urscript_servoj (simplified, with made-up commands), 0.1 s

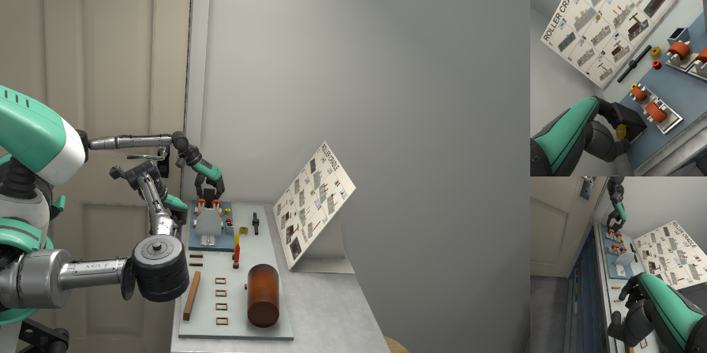R joints 111 19 -80 115 73 -76 54, 405 121 983, 0 -1 -100, 71 71 0, 11, tips 18 28 106, 17 66 108, 6 43 74, -9 40 66, -21 39 59. L joints 108 78 -93 78 93 -55 -20, 594 523 908, 4 15 -99, -97 26 0, 26, tips 16 -24 124, 24 -67 126, 6 -64 125, -10 -42 56, -22 -42 51. Torso joints 169. Base. Camera 260 -1162 1648, 28 89 -35, 96 -26 10
right: servoj([1.9378, 0.3262, -1.3918, 2.0029, 1.2727, -1.3268, 0.9448])
right: rq_move(225)
right: set_thumb([0.018, 0.028, 0.106])
right: set_index([0.017, 0.066, 0.108])
right: set_middle([0.006, 0.043, 0.074])
right: set_ring([-0.009, 0.040, 0.066])
right: set_little([-0.021, 0.039, 0.059])
left: servoj([1.8928, 1.3673, -1.6209, 1.3563, 1.6307, -0.9572, -0.3451])
left: rq_move(185)
left: set_thumb([0.016, -0.024, 0.124])
left: set_index([0.024, -0.067, 0.126])
left: set_middle([0.006, -0.064, 0.125])
left: set_ring([-0.010, -0.042, 0.056])
left: set_little([-0.022, -0.042, 0.051])
set_torso([0.169])
set_base([0.000, 0.000, 0.0000])

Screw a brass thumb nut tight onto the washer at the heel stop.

right: set_index([0.017, 0.065, 0.108])
right: set_middle([0.006, 0.044, 0.074])
left: servoj([1.9015, 1.3739, -1.6289, 1.4142, 1.4785, -0.9632, -0.0912])
left: rq_move(162)
left: set_thumb([0.015, -0.022, 0.124])
left: set_index([0.024, -0.071, 0.126])
left: set_middle([0.006, -0.073, 0.125])
left: set_ring([-0.010, -0.041, 0.059])
left: set_little([-0.022, -0.041, 0.055])
set_base([0.000, 0.000, -0.0001])
